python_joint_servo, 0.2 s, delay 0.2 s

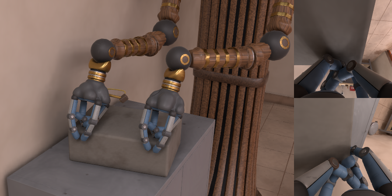R joints -16 29 26 71 -8 -70 27, 878 -234 104, 46 0 -89, 73 -58 37, 0, tips 0 36 115, 23 4 182, 7 22 183, 21 0 136. L joints 10 34 -51 72 11 -72 -2, 832 4 105, 45 -5 -89, -65 66 -37, 0, tips 0 -37 114, -20 -1 136, -8 -24 182, -22 -3 182. Torso joints 640. Camera 1858 448 722, -84 -39 -38, -43 90 3
right.servo_j([-0.285, 0.512, 0.447, 1.239, -0.141, -1.224, 0.466])
right.gripper.move(0.000)
right.move_thumb(0.000, 0.036, 0.115)
right.move_index(0.023, 0.004, 0.182)
right.move_middle(0.007, 0.022, 0.183)
right.move_ring(0.021, 0.000, 0.136)
left.servo_j([0.172, 0.602, -0.888, 1.258, 0.193, -1.252, -0.041])
left.gripper.move(0.000)
left.move_thumb(0.000, -0.037, 0.114)
left.move_index(-0.020, -0.001, 0.136)
left.move_middle(-0.008, -0.024, 0.182)
left.move_ring(-0.022, -0.003, 0.182)
torso.move(0.640)

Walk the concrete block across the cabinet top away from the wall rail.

right.servo_j([-0.297, 0.440, 0.456, 1.350, -0.117, -1.270, 0.460])
right.move_thumb(0.000, 0.035, 0.121)
right.move_index(0.007, -0.005, 0.174)
right.move_middle(-0.003, 0.006, 0.175)
right.move_ring(0.028, -0.001, 0.124)
left.servo_j([0.183, 0.568, -0.902, 1.311, 0.174, -1.271, -0.035])
left.move_thumb(0.000, -0.034, 0.122)
left.move_index(-0.027, 0.001, 0.122)
left.move_middle(0.004, -0.008, 0.175)
left.move_ring(-0.006, 0.006, 0.174)
